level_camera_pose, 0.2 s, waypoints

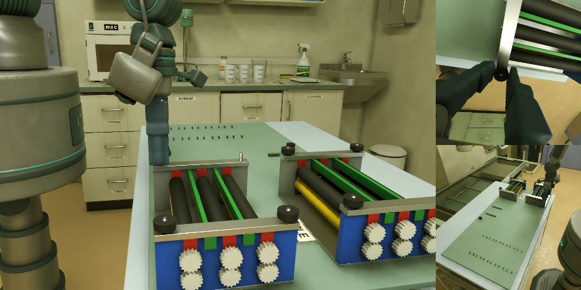R -96 181 540, 2 99 -12, 11 -13 -99, 24. Base. Camera 296, 0 28 96, 100 -1 0
R476545385502599488511487401024 B500500500

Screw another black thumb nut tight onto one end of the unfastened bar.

R476545385501599488501488401039
